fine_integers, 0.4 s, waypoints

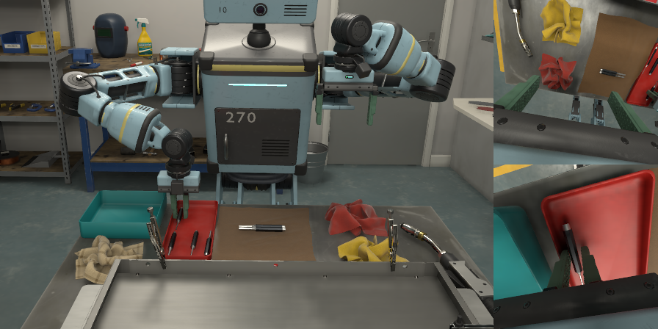R 355 -209 20, 0 0 -100, -2 100 0, 19. L 449 210 329, 0 0 -100, 0 -100 0, 110. Base. Camera 1607 13 659, -93 -3 -36, -3 100 1
35512,-20926,2001,-362,31393,5,1868,44942,21031,32923,-31371,-13,-32,11000,0,0,0

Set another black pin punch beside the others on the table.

35528,-20944,1931,-361,31396,1,0,44952,21032,32905,-31372,-11,-28,11000,-13,-8,0
